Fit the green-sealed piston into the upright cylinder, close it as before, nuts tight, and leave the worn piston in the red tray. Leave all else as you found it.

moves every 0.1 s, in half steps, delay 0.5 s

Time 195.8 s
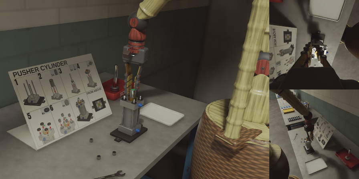C522 R510615536500600500593500464018e573468504

R504498456
R517496473
R523496517
R519498548
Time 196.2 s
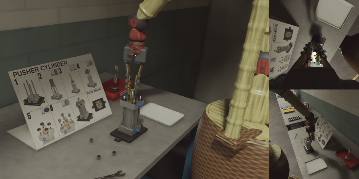C522 R509616539500600499599500484018e571469505

R505498548
R494498521
R481496480
R483496450
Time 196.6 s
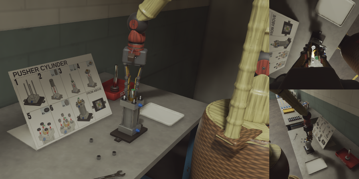C522 R510616534500600501599500485019e573468503

R505496454
R519496475
R523496519
R519500548
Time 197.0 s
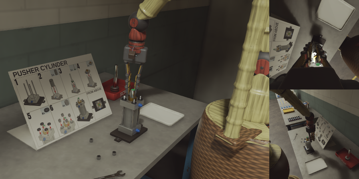C522 R509616539500600499599500485018e572469505

R505498548
R492498521
R483496481500500500500
R485496450
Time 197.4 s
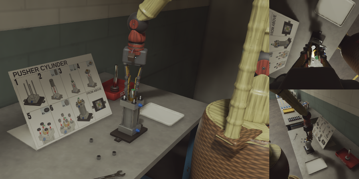C522 R510616534500600501599501485019e573468503

R505498454
R517498475
R523496519
R519498550
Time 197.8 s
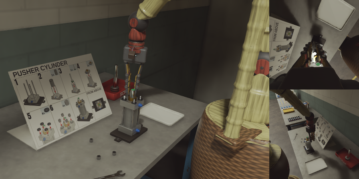C522 R509616539500600499599500485018e572469505

R505498548
R492498521
R482496478
R483496450
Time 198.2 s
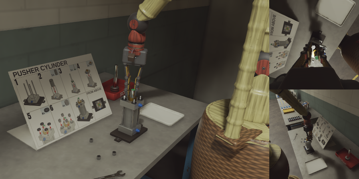C522 R510616534499600500599501485019e573468503

R505496454
R519496477
R523496521
R519498550
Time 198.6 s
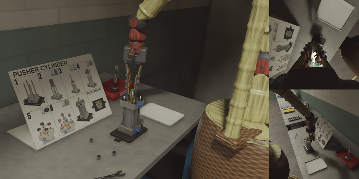C522 R509616539500600499599500485018e572469505

R506498546
R494498519
R482496478
R483496450
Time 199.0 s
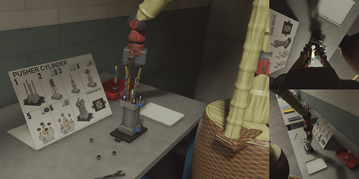C522 R510616534499600500599501485019e573468503

R504496456
R518496479
R523496521
R519498550
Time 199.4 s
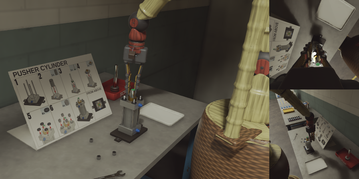C522 R509616539499600499599500485018e572469505

R506498546
R494500521
R481496480
R483496450
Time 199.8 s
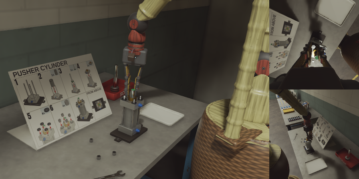C522 R510616534500600500599501485019e573468503

R505496454
R519496475
R523496521
R519498550
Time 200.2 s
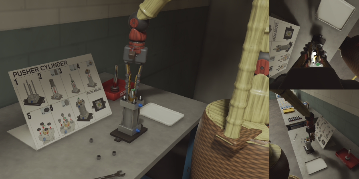C522 R509616539499600499599500485018e572469505

R506498546
R492498521
R481496480
R483496450
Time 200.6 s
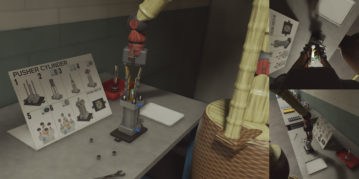C522 R510616534499600500599501485019e573468503

R505496454
R522498468
R522496504
R516498544
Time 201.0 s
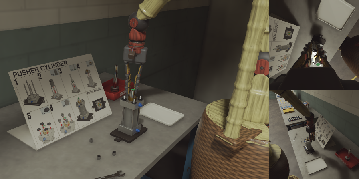C522 R509616539500600499599500485018e572469505

R505498548
R495498540
R485498493
R485496452
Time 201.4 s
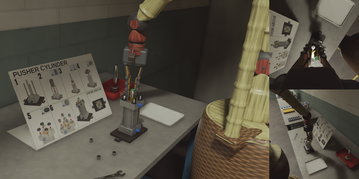C522 R510616534499600501599501485019e573468503

R503496450
R521496465
R517496477
hold
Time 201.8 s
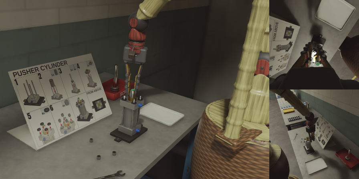C522 R509616539499600499599500485018e572469506

hold
hold
R515498529
R517498552
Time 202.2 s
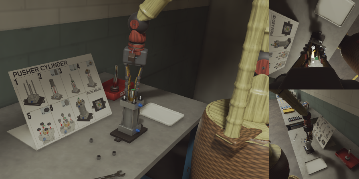C522 R510615533499600501599501485019e574467502

R505498548
R495498540
R485500493
R483498452
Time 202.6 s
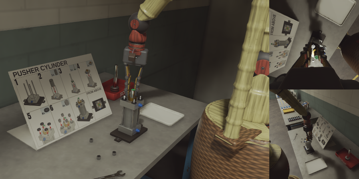C522 R510616534499600500599501485019e574467503

R501496449
R520494469
R521494498
R516496532498496502500
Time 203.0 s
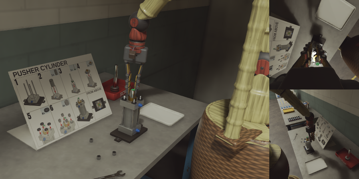C522 R509616540499600499599501485018e572469506

R507498530498474500500
R496498520500448500500
R495498505502432498500
R494498491502430498500
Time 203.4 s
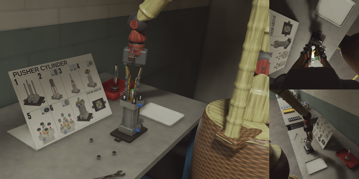C522 R510616533499600501599501485019e573468502

R498498487502454498500
hold
R502496498500496500500
hold
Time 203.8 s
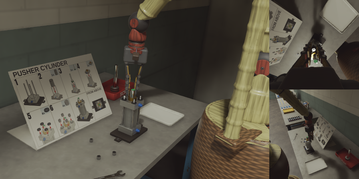C522 R509616537499600499599501515018e573468504

hold
hold
hold
R506496501500532500500
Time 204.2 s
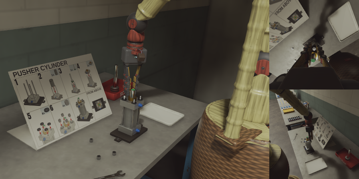C522 R509616535500600500594500535018e572468504

R508496501500564500482
R508496501500580500500
R506496499500574502500
R506498499500548502500
R504498499500520500500
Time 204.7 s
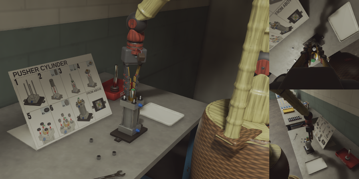C522 R509616535500600500594500535018e572468504

hold
hold
hold
R504496501500502500500
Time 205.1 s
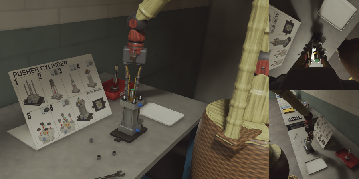C522 R509616535499600500599501484017e573468504

R504496501500514500500
R504496501500526500500
R504496499500534500500
R504496499500536500500
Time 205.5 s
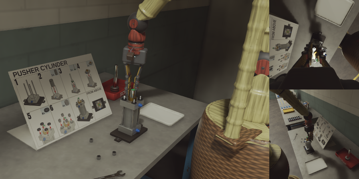C522 R510616535500600500598500480013e572468504

R504496499500536502500
R504496499500538502500
R504496499500538500500
R502496500500488500500
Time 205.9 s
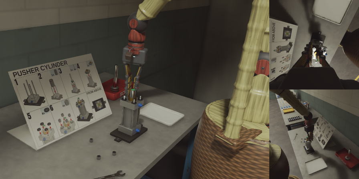C522 R510616536500600500595500468012e572468504

hold
hold
hold
hold
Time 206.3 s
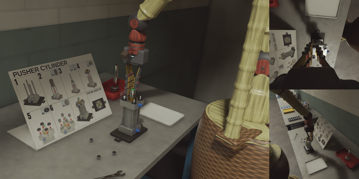C522 R510616535499600499584500446012e573468504

R504496499502516500500
R504496499502530500500
R504496499502528500500
R504496501500514500510
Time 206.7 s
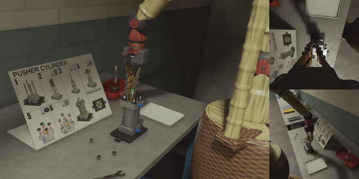C522 R510616535500600499588500453012e573468504

hold
hold
hold
hold
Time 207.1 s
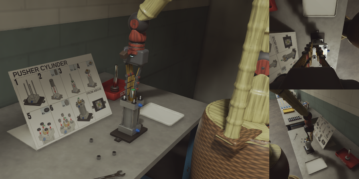C522 R510616535500600500581500442012e573468503

hold
hold
hold
hold
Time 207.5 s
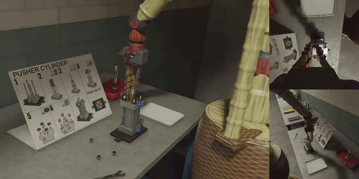C522 R510616535500600500580500440019e573468503

R502474498
R503452496500498500506
R496434491500490500500
R487440481500478500500
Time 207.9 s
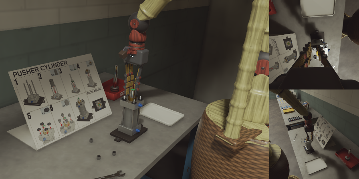C522 R510616535500600500580500440022e573468503

R467458469500446500500
R455480457500416498500
R448494450500398498500
R447498447500396500500
R449496448500396500500
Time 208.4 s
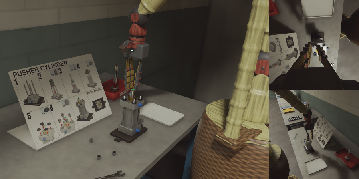C522 R510607534500600500583500444022e578464500

R451496448500396500500
R450496450498396502500
R448500450498396502500
R448506450500394500500
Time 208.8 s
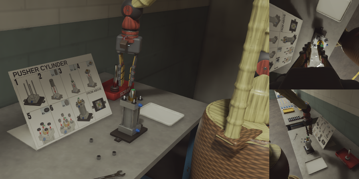C522 R500603526501600501600500498028e573465497

R450514450500398500500
R456532455500416500500
R460552462500438502500
R473584472500466502500
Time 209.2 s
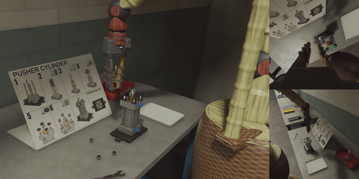C522 R489603515500600501576499565028e567467494

R485610483
R497626493498498502500
R502624498
R504608501
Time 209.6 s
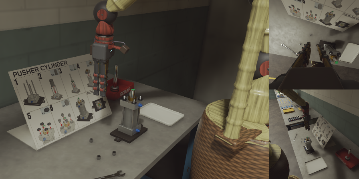C522 R479608506501600501521499598028e557473491

R506586501
R504556501
R504532501
hold
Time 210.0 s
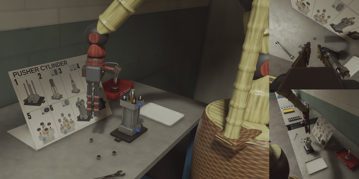C522 R475631502501600500510500600028e544485492

hold
R504496501
hold
hold
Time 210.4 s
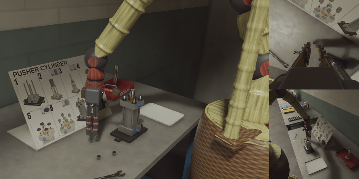C522 R475647502501600500510500599028e537493493

hold
R502504500502468500494
R501510504502438500500
R503514505500428500500
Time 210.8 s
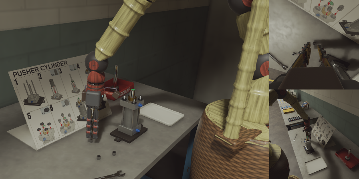C522 R476648503500600500510500599028e537494494

R501514506500440500500
R502518502500464500500
R502522500500486500485
R504516499
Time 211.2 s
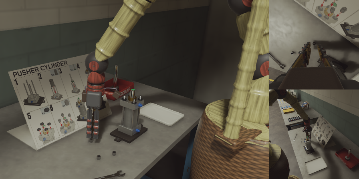C522 R476650503500600501490499600028e536495494

hold
R502496500
hold
hold
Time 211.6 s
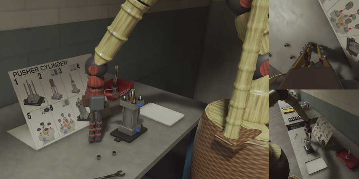C522 R475654504500600500462500593019e534498494

hold
hold
R502476498500504502500
R502454498500508502500
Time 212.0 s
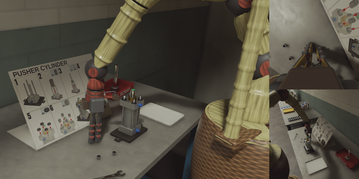C522 R476655504500600500462500593012e534498495

R502420500500512500500
R504398499500518498500
R502374500500522500500
R504366499500524500500
R510362502500524498500
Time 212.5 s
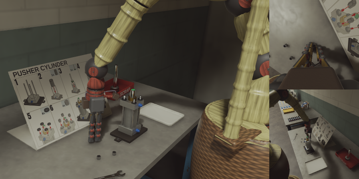C522 R475651504499600500465500594012e536495494

R520366504500524498500
R542386514498522498500
R571414523498522498500
R601448535498524498500
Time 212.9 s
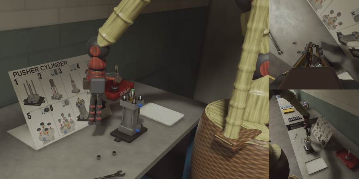C522 R476629504499600500478499598012e547482492

R619472541500524498500
R624490542500524498500
R615498538500522498500
R590512529500516498500
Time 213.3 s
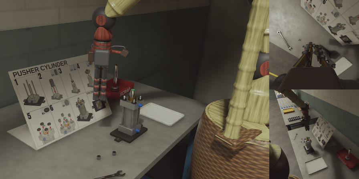C522 R483606506499600500494500600012e563469492

R561526522502510498500
R532536512
R513536505500502498500
R504522499
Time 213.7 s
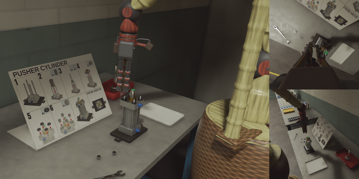C522 R506603514499600500510501599012e581462492

hold
hold
hold
hold
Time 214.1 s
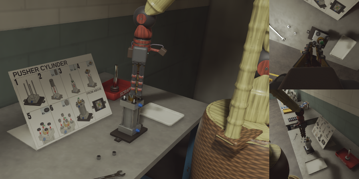C522 R514610517500600500515500599012e581463494

R502498500
hold
hold
hold
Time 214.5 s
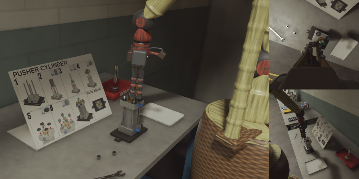C522 R514611517500600500515500599012e581464494

R504498499
R506500499
R506502499
R504504501
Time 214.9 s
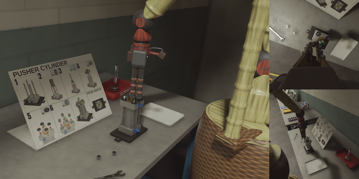C522 R514611517500600500515500599012e581464494

R502506500
R502506500
R502506498
R502506498
R502504498
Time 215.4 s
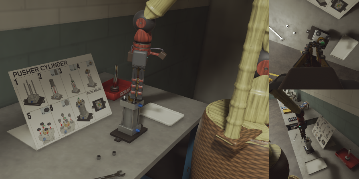C522 R515612517500600500515500599012e580464494

R502500500
hold
hold
R502498498500542500500
